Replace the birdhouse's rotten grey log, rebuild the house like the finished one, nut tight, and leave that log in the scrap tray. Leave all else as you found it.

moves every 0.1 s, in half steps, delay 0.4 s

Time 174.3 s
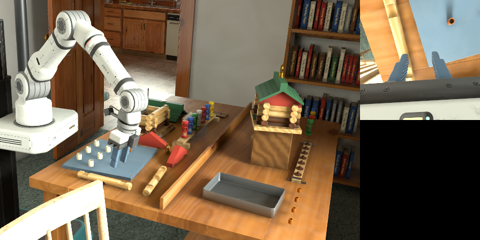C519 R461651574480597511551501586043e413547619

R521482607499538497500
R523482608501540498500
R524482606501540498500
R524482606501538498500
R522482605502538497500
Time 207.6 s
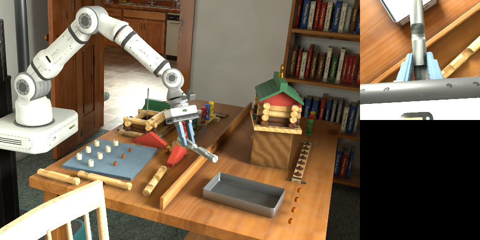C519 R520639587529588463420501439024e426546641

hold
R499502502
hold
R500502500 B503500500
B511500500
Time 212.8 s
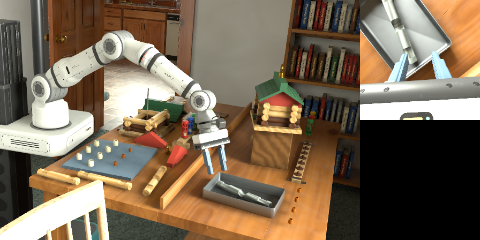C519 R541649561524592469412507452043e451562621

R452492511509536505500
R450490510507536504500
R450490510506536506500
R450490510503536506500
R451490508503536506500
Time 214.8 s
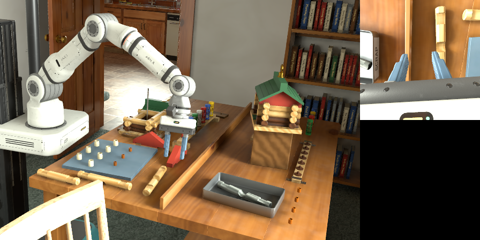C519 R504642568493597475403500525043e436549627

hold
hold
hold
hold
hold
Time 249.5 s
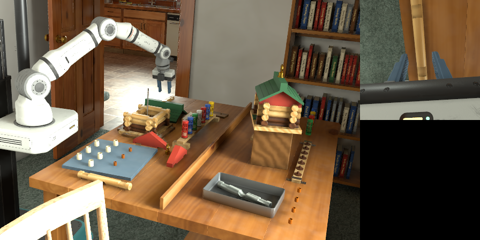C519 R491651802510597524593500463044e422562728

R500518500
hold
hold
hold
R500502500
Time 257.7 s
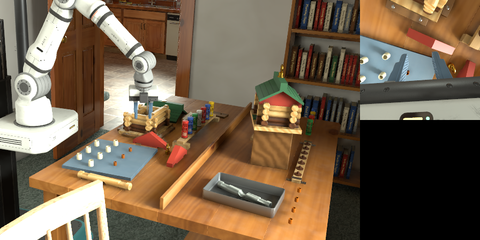C519 R473635646499598520599498514044e401525657

R473512399498462503500
R473512399500462504500
R473510399501462503500
R474510397501464503500
R474510397501464503500
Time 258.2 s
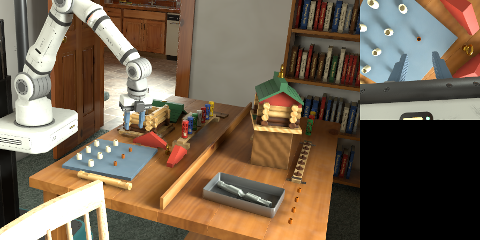C519 R467637619492598517589500546044e403528647

R474510397501462503500
R473510399501462503500
R473508399502462504500
R474508402502464504500
R476510407502466504500
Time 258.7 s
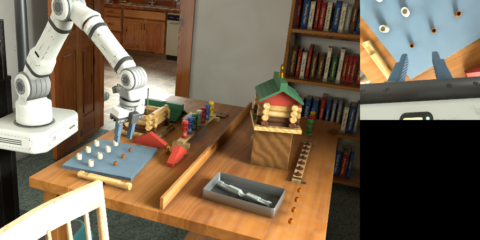C519 R460640593484598514569501572044e406533634

R480508428502474504500
R485506450501482503500
R494504475500490500500
hold
R501502498
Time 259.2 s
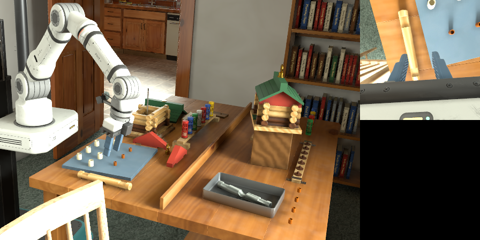C519 R454641568478597511543500590044e408542621

hold
R500504500
R506520497
R516540493
R524564491
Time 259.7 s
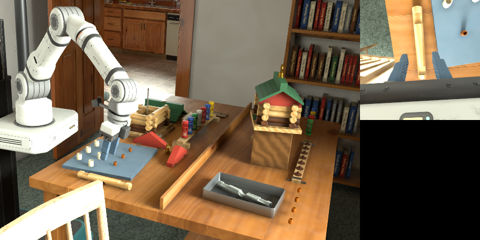C519 R453642563477597510537500593044e408544618

R524578491499500502500
R516582493
R508574493500500500500
R503556499
R500538500
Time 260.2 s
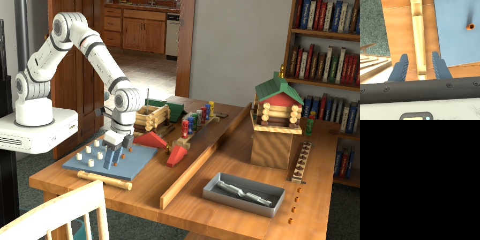C519 R456651562476597510537500593044e411549615

R500520500
hold
hold
hold
hold
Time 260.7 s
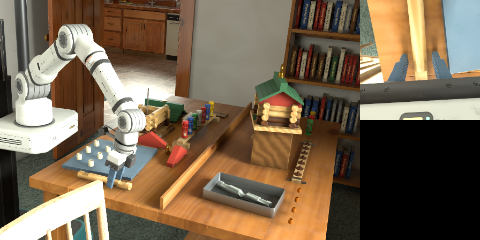C519 R458665561476597510537500593044e417558610

R500502500500500500460
R499502502500500500460
R499502502500500500460
R500502500500500500462
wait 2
R500498500
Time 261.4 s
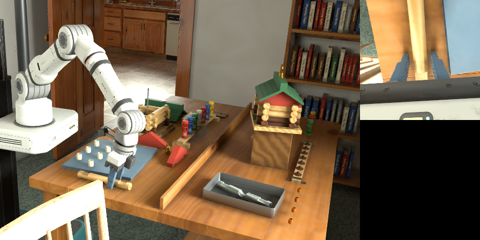C519 R458666561476597510537500593034e417558610

R500482500
R500458504
R499432518498506499500
R501418538498512499500
R500424567497522498500
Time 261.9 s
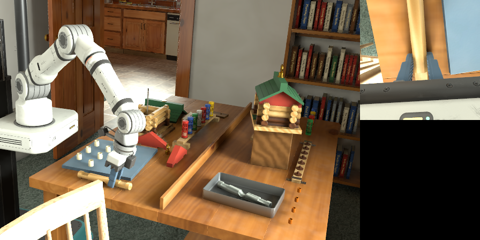C519 R458665561476597510537500593024e417558610

R502442592498530496500
R502464608498536496500
R503478613498538496500
R502486615498540496500
R502486615499540497500
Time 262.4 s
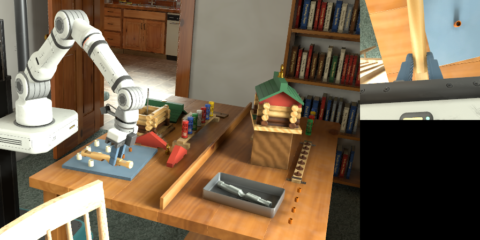C519 R458648571478597510547501588024e412547618

R502488615499538497500
R504488616499538497500
R504488616499540497500
R502486615501540498500
R502488615502538497500
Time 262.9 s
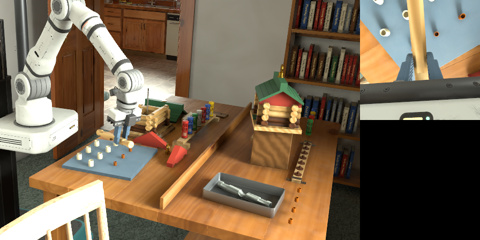C519 R458642600486598513574502567024e405533635

R502488615502538497500
R502486615504538498500
R505486614503540499500
R505488614504540500500
R504488616505538499500
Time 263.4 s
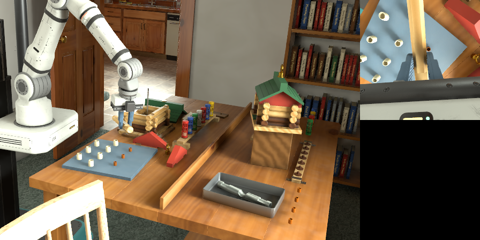C519 R459639629493598516592500538024e398524650

R502486615505538499500
R502486615505538499500
R505488614505538499500
R505492614507538500500
R505500610507538500500
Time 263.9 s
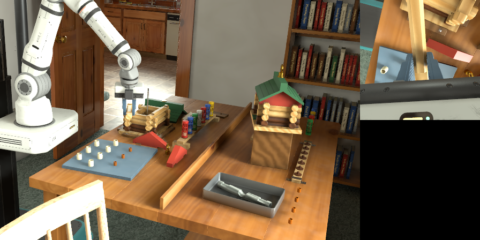C519 R460635658500598520600499505024e390520662

R504510600507534500500
R504524572504524500500
R504532541504514500500
R502526517
hold
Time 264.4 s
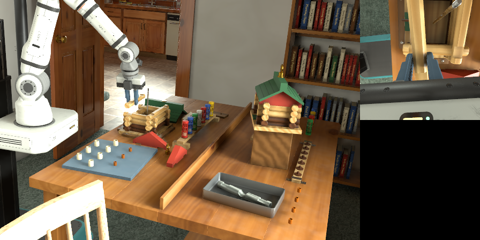C519 R460633687508597522596499471024e384517670

R500502500
hold
hold
hold
R502518501
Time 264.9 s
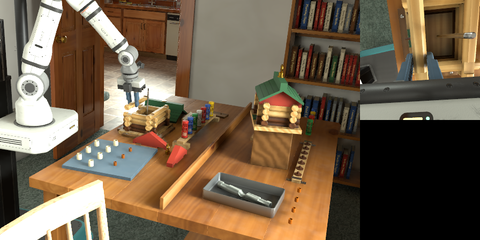C519 R460637695509597524593500463024e387518673

R503534502
R503536502
R502528501
R500522500
R500520500
R500514500
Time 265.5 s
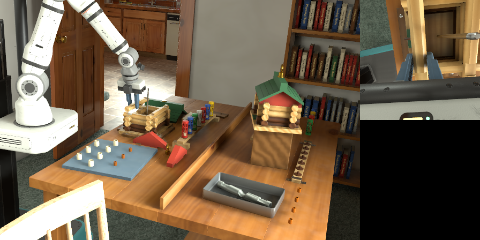C519 R461640695509597524593500463024e389519673

hold
hold
R500506500500500500520
hold
hold
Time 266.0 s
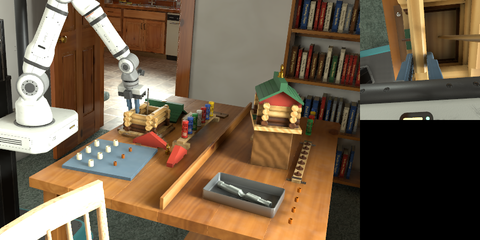C519 R461645695510597524593500463024e393520674

hold
hold
hold
R500492500
R500474500
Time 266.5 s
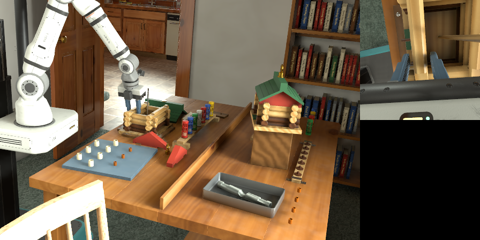C519 R461646695509597524593500463042e393521674

R506454490
R517446475
R532454449
R548472426
R557490410
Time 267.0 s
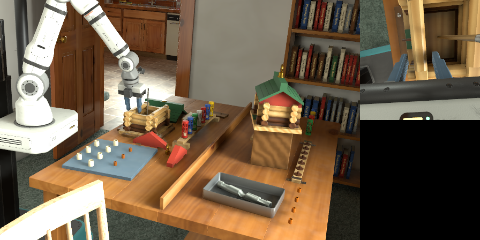C519 R461642695510597524593500463044e392520673

R560502405
R560506405
R561508404
R561510404
R560510405
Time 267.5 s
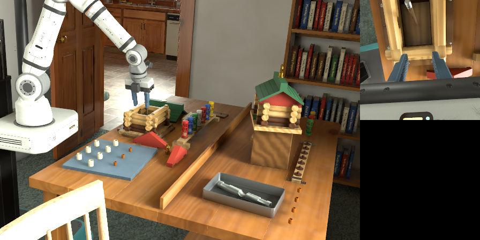C519 R472634679509597524593500463044e391520669

R560510405
R560510405
R560510405
R560508405
R560508405
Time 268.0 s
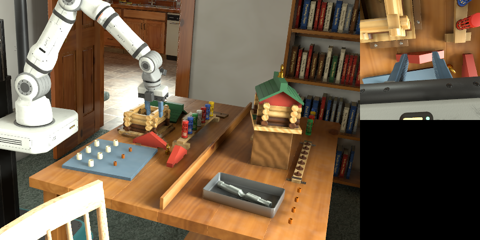C519 R487635655509597524593500463044e405526659

R559508407
R551508421
R537508441
R522506462
hold
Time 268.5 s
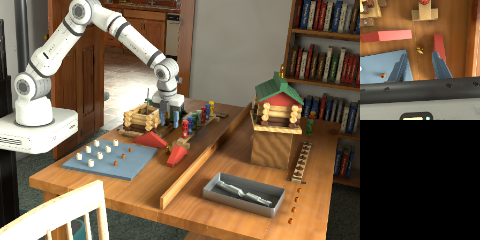C519 R502637630509597524593500463044e418537647

R502502497
hold
hold
R500518500
R499538502
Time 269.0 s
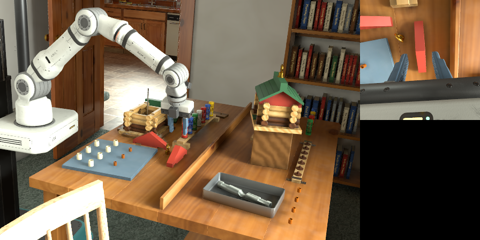C519 R509638619509597524593500463044e425546639

R499560502
R500570500
R500572500
R500564500
R500548500
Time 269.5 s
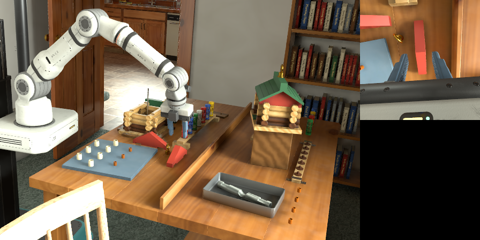C519 R510643619510597524593500463044e426547639

R500532500
R500518500
hold
hold
hold
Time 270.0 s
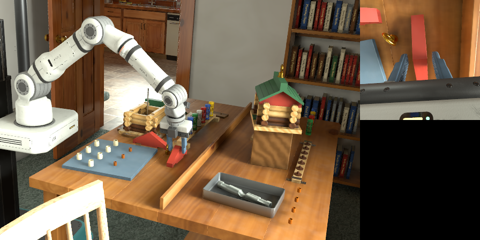C519 R510658619510597524593500463044e431553637

R498502499500500500460
R498502499500500500460
R500502500500500500460
R500502500500500500464
hold
hold
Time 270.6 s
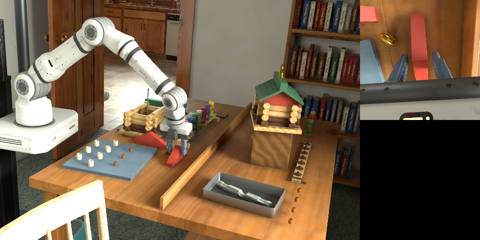C519 R509659619510597524593500463041e431553637

R500490500
R499470502
R498442503498498499500
R495416509498494499500
R488404521497486501500
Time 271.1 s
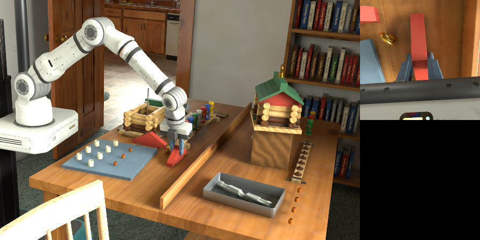C519 R510659619510597524593500463024e431553637

R477406535497476501500
R470426547496468500500
R467448553496464500500
R467468553495462501500
R466482554495462501500
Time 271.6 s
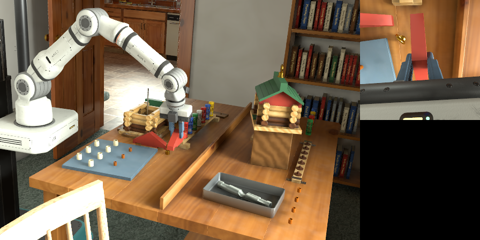C519 R508641622508597523595499469024e426546640

R466490554496462500500
R466492554497462501500
R467492553499460502500
R465492552498460503500
R464492553499462502500
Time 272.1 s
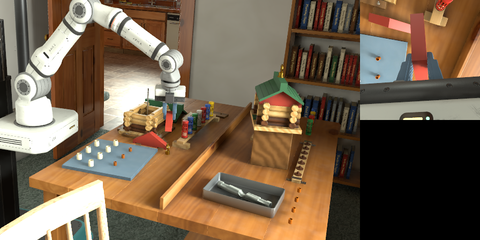C519 R499630635501598520600498501024e418536649

R466490554499462502500
R466490554499462502500
R467492553499462502500
R464492553501462503500
R466490554502460504500
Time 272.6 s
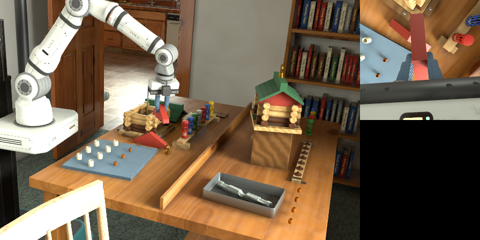C519 R491627649494598517594499535024e412531656

R466492554502460504500
R467492553502462504500
R467492553502462504500
R467494553502462504500
R466500554504462505500
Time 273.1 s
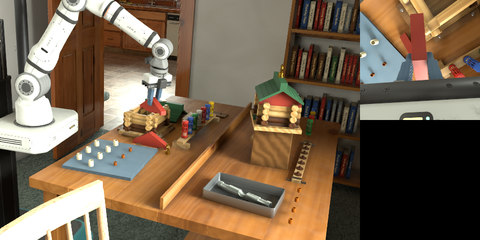C519 R482625663487598514576501565024e407527663

R464508553504462505500
R471520546505468503500
R480530530503478502500
R488530516503488502500
R496518507
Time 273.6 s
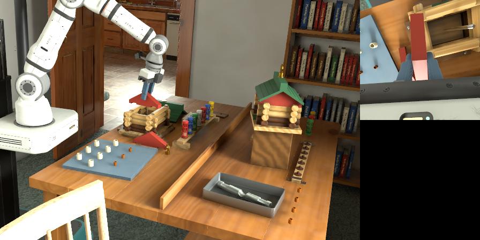C519 R473623676479597511550501587024e403524669

hold
hold
hold
R500518500
R500532500500498500500
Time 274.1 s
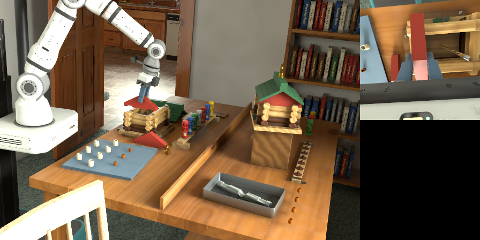C519 R469628682476597510537500593024e403525672

R500536500
R500528500
R498522499
R500520500
hold
R500506500
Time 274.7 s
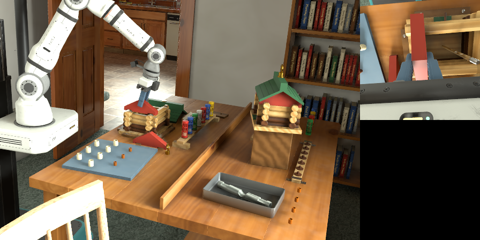C519 R470634682476597509536500593024e406526672

hold
hold
R500506500500500500520
hold
hold
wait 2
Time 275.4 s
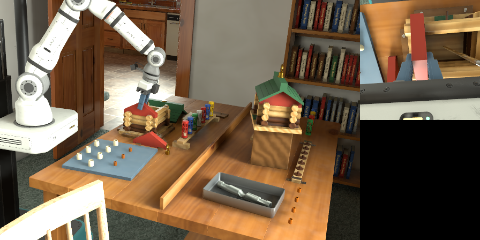C519 R470636682476597510536500593024e407527672

hold
R500492500
R500474500
R501454498
R502442497
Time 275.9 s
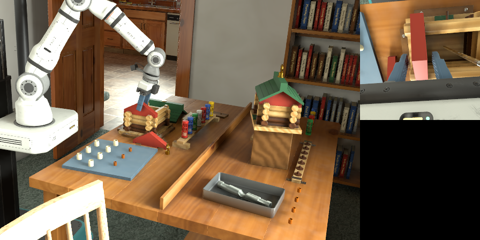C519 R470637682476597510536500593044e408527672

R511448474
R528470440
R540498412
R545520403
R543536407498502499500
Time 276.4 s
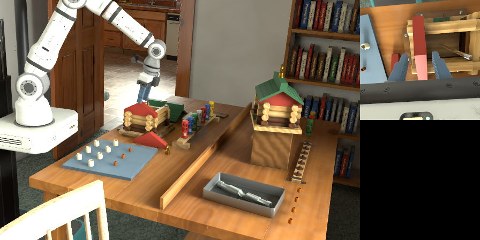C519 R470627681476597510536500593044e404525672

R541550413
R532556433
R519552460500500500500
R507538483
R503520495
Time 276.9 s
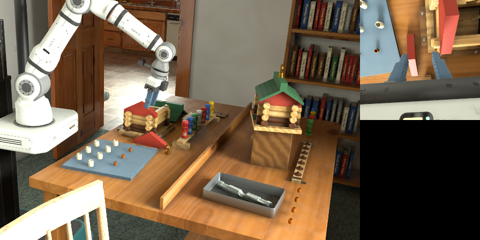C519 R480629660476597510537500593044e411529664

hold
hold
hold
hold
R498518499
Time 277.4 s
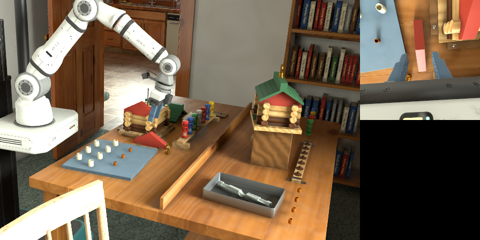C519 R484638652476597510537500593044e419535659

R498538499
R498562499
R500572500
R499572502500498500500
R500562500
R500548500
R498534499
